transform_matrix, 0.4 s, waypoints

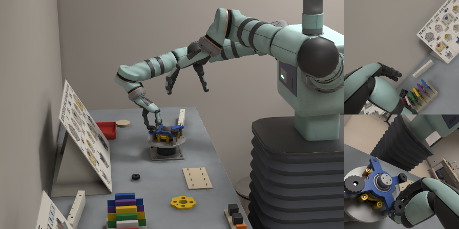R 500 -231 118, 0 1 -100, -78 63 0, 19, tips 15 24 104, 18 56 105, 3 56 104. L 437 239 405, 0 0 -100, -100 0 0, 81, tips 13 10 103, 18 -89 104, 3 -90 105. Base. Camera 642 1691 859, -11 -93 -34, -99 11 0
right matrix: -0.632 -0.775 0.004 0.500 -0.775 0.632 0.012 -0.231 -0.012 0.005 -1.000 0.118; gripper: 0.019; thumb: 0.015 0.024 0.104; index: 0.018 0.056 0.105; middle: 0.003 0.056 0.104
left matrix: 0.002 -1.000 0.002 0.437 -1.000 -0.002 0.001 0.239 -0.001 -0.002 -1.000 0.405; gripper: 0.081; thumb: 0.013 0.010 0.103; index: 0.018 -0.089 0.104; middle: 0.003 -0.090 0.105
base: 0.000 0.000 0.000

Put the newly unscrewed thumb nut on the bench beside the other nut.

right matrix: 0.199 -0.980 0.002 0.500 -0.980 -0.199 0.002 -0.229 -0.002 -0.002 -1.000 0.118; gripper: 0.004; thumb: 0.014 0.049 0.093; index: 0.017 0.037 0.098; middle: 0.004 0.048 0.102
left matrix: 0.001 -1.000 -0.001 0.437 -1.000 -0.001 0.000 0.240 0.000 0.001 -1.000 0.404
base: 0.001 0.001 0.000
